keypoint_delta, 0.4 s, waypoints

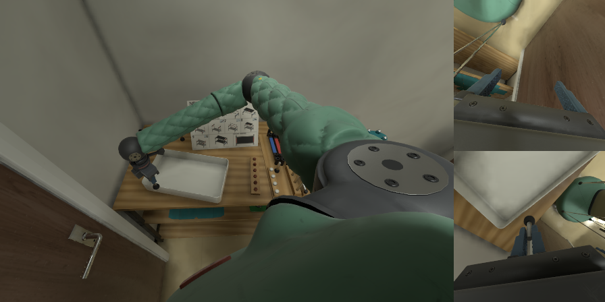R -329 679 403, 1 100 0, 81 -1 -59, 11. L -295 957 -184, -25 87 42, -90 -5 -44, 110. Base. Head -38 50. Camera 1653, 0 77 64, 100 0 0

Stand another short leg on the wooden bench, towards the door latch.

R361512475504499491491500511 L500500500 B500500500 E501500
